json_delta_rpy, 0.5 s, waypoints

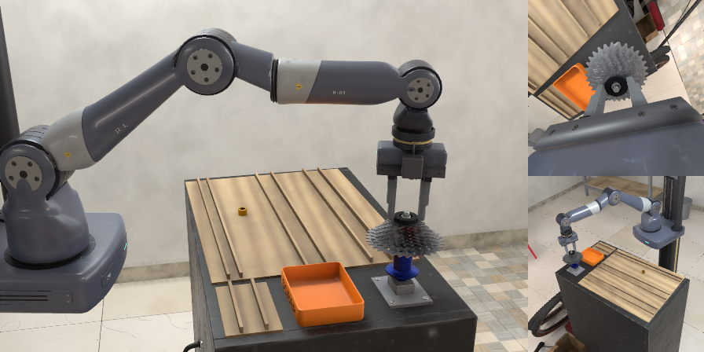R 709 -35 160, -1 0 -100, 99 -11 -1, 40. Base. Camera 508 -1065 624, -4 93 -36, 100 4 -1

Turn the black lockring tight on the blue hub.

{"arm": {"position": {"x": 1.7, "y": -1.0, "z": 1.0}, "rotation": {"roll": -0.3, "pitch": -0.7, "yaw": -59.7}, "grip": 0.31}, "base": {"forward": -0.1, "left": 0.1, "turn_left": 0.0}}
